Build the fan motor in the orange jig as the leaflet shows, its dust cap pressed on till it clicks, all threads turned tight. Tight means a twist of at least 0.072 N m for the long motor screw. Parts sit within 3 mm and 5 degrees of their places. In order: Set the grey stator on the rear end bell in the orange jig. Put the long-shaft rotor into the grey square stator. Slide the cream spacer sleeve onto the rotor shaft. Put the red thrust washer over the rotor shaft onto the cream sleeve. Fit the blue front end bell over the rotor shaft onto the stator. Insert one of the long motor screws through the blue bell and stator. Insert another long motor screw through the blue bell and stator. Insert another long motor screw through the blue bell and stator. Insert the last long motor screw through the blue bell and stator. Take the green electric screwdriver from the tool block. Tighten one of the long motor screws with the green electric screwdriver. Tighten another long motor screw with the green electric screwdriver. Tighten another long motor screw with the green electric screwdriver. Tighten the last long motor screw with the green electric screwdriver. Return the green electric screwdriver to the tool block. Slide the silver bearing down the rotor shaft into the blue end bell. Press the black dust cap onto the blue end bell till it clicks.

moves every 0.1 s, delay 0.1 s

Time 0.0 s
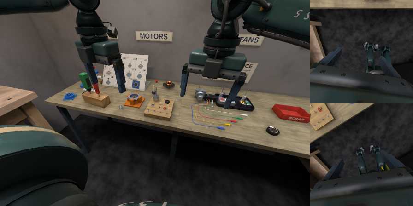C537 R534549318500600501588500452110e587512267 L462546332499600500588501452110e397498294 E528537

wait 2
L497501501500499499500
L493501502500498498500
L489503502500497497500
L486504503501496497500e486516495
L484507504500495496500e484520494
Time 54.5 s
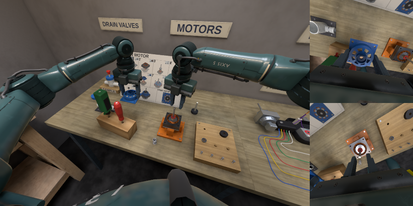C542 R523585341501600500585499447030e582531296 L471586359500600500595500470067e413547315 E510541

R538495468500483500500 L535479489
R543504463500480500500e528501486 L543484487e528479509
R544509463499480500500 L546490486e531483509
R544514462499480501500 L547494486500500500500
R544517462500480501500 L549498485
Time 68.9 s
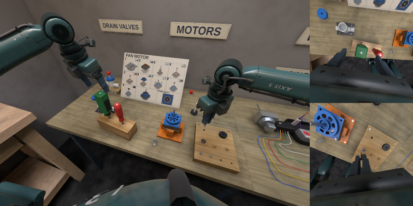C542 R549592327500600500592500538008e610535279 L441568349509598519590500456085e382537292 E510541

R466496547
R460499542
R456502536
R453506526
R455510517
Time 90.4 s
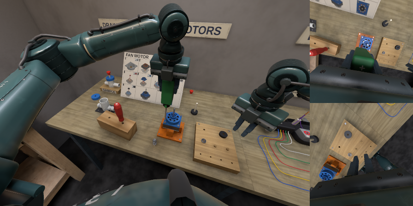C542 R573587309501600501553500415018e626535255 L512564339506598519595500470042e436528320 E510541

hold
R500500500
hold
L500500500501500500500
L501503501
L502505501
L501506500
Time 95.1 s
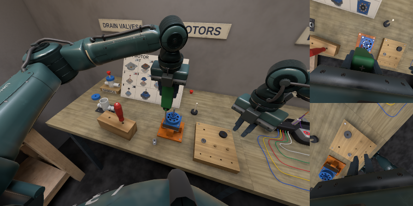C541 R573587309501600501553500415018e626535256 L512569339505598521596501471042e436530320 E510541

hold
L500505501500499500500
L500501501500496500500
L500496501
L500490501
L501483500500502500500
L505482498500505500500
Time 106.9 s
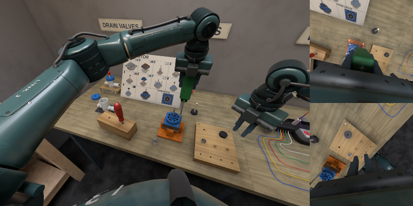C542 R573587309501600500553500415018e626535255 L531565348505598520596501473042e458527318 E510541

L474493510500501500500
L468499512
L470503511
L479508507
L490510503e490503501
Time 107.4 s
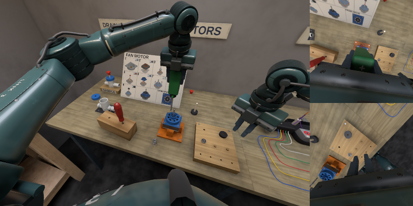C542 R573587309501600501553500415018e626535255 L518564353506598520596501470042e447527320 E510541

L497508500
hold
hold
hold
L501500500501501500500
L500501500
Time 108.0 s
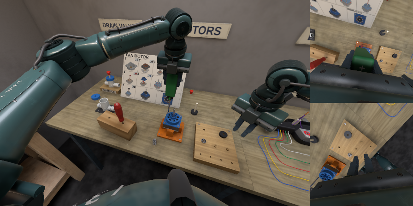C542 R573587309501600500553500415018e626535255 L517567354505598520596501470042e444528320 E510541

L500502500
L500503500
L500503499
L500503499
hold
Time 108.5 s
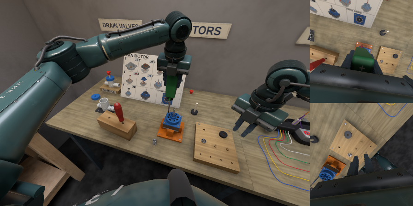C542 R573587309501600500553500415018e626535255 L517569353506598520595501470042e444529320 E510541

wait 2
L500504500
L500507500
L500509501
L500511501
hold
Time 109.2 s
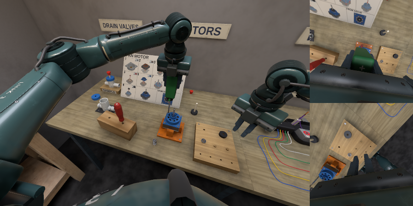C541 R573587309501600501553500415018e626535256 L517569354506598521595501470042e444529321 E510541

hold
L500511502
L500512502
hold
hold
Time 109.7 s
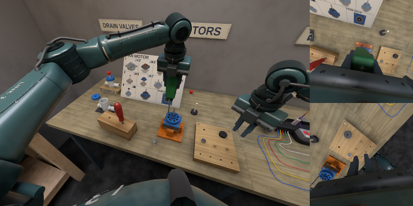C541 R573587309501600501553500415018e626535256 L517569354506598521595501470042e444529321 E510541

hold
L500512501
hold
hold
hold
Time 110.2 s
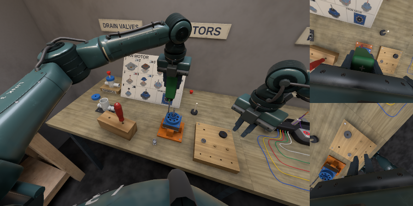C541 R573587309501600501553500415018e626535256 L517569354506598521595501470042e444530321 E510541

hold
hold
hold
hold
hold
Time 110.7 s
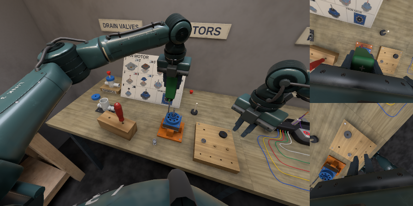C541 R573587309501600501553500415018e626535256 L517569354506598521595501470042e444530321 E510541

hold
hold
hold
hold
hold
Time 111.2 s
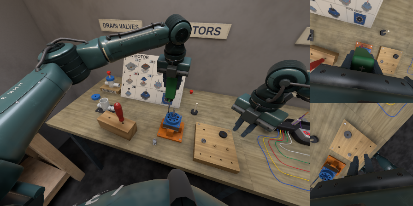C541 R573587309501600501553500415018e626535256 L517570354506598521595501470042e444530321 E510541

hold
hold
hold
hold
hold
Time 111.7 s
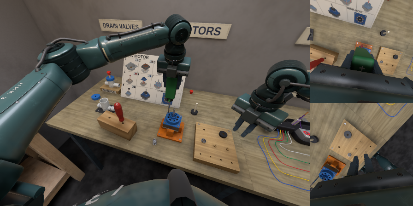C541 R573587309501600501553500415018e626535256 L517570354505598521596501471042e444530321 E510541

hold
R493504505500493500518 L500504501499499500500
R487508509500487500500 L500500501499496500500
R483512511500484500500 L500495501
R483514510500483500500 L500489500500498500500
R484515510500482500500 L499481499
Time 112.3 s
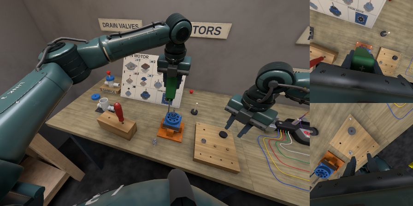C542 R569590312501600501566500424036e624535260 L517569354505598520597501475042e444529320 E510541

R484516509500482500500 L497476499
R485517509500482500500 L486474500500502500500
R485518509500482500500 L472476499500503500500e475488497
R486519508500483500500 L458480499500503500500e462492496
R487520507500483500500 L449485498500504500500e454497494
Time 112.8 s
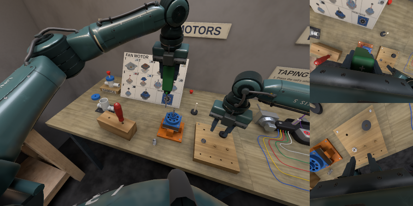C542 R561599317501600500586499450036e618539269 L511558354505598520596501473042e440524319 E510541

R489521507500482500500 L446491498500504500500e450503491
R491522506500482501500 L445495498500504500500e450505488
R493521504500484500500 L445499498500504500500e453507486
R496519503501486500500 L446501498499504500500e453508482
R498512501501491500500 L445504498499504500500
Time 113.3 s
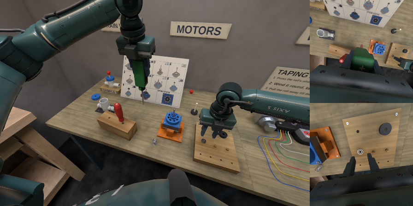C542 R555610320501600500598499479036e614544274 L483554353507598520594500466042e415526314 E510541

R500505500 L445506499500503500500
L447510498500503500500
L449514498500504500500
L454519498500504501500
L461522499500503501500
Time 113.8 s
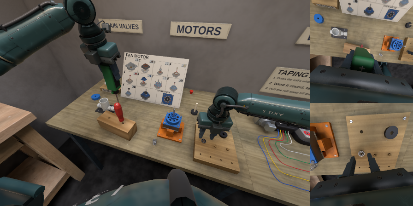C542 R555613321501600501599500487036e614545275 L455559352509598519592500460042e393532302 E510541

L475522500500502500500
L486520500500502500500
L495512499
hold
hold
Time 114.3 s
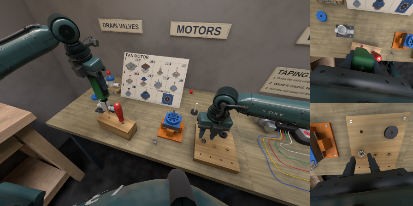C542 R555613321501600501599500487036e614545275 L443569352509598519590501456042e384537294 E510541

hold
hold
hold
L501499500
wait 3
L498503496499500500500
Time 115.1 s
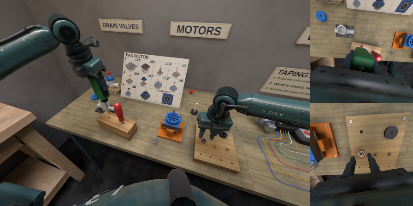C542 R555613321501600501599499487036e614545275 L443569352509598519590501456042e384537294 E510541

L496508494
L496510495
L498510498e497500496
L500514499e498500497
L500519500
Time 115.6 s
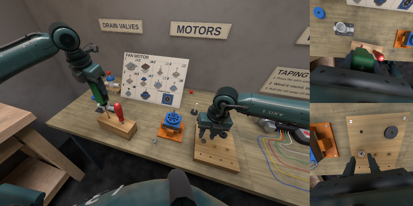C542 R555613321501600501599500487036e614545275 L442574350509598518590500456042e383539292 E510541

L500525500
L499528500
L500525500500499500500
L500517500
L500508500
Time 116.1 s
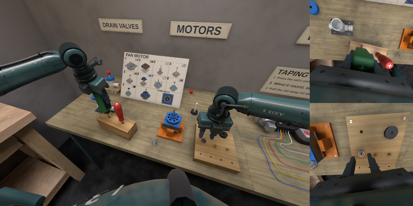C542 R555613321501600501599499487036e614545275 L442587350509598518590500457042e381541290 E510541

L500502500
hold
hold
R500509500e499500501
R500518500
R500520500
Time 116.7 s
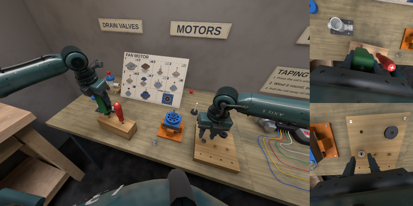C542 R555614321501600501599500487036e614545275 L442588350508598518590500457042e381542290 E510541

R500517499
R500509500
R500503500
hold
hold
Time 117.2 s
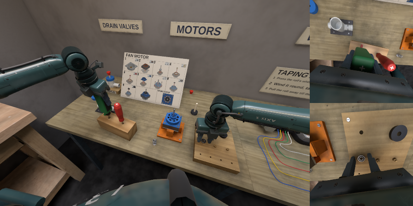C542 R555621321501600501599499487036e613548275 L442589350508598518590500457042e381542290 E510541

R500500500500500500464 L500500500500500500523
hold
hold
hold
hold
hold
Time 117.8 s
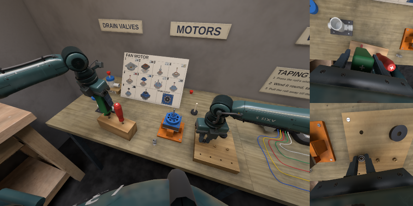C542 R555621321501600501599499487021e613548276 L442589350508598518590500457065e381542290 E510541

R500493500 L500492500
R499482500 L500479500
R495469502 L500465500
R490460506 L500455499
R483456511 L503455494
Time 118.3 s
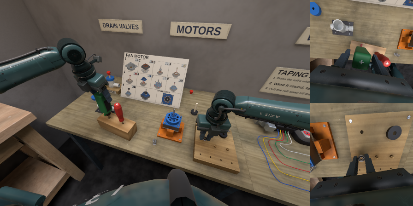C542 R554614321501600501599500487021e613545276 L442581350508598518590500457065e382540291 E510541

R477457515 L508462486
R471460519 L514471474
R468464521 L520478462
R466468522 L524486455e500491499
R464471524e464483522 L525493454e501492500
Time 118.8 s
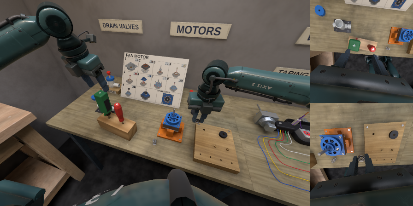C542 R541593329501600500599499487021e603536285 L447562340509598518590500457065e383535293 E510541

R464476524 L521501461e501495501
R466481523 L515507471
R472489519 L510508482
R479498514
R487502509
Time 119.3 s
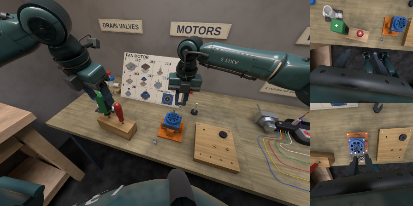C542 R524581341501600500599499487021e584530295 L457562322509598519590500457065e384533293 E510541

L500500500
R499501501
hold
hold
R500507498
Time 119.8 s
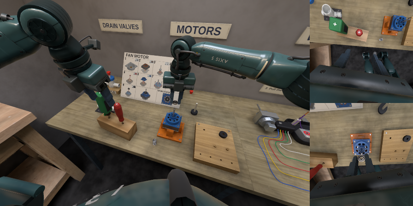C542 R521582343501600501599499487021e580530296 L457562322509598518590500457065e384533293 E510541

R500514497
R500517497
R500514498
R500514499
R500514500
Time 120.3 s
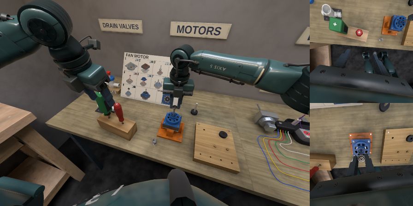C542 R521588342501600501599500487021e581533296 L457562322509598518590500457065e384533293 E510541

R500512500
R501512500
L500501501
R501511500499500500500
hold
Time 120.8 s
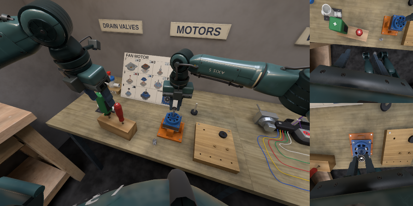C541 R520591342500600501599500487021e581535297 L457562322509598518590500457065e384533293 E510541

hold
R501505499499500500510
R501501500499500500506
R500498500
R499495500
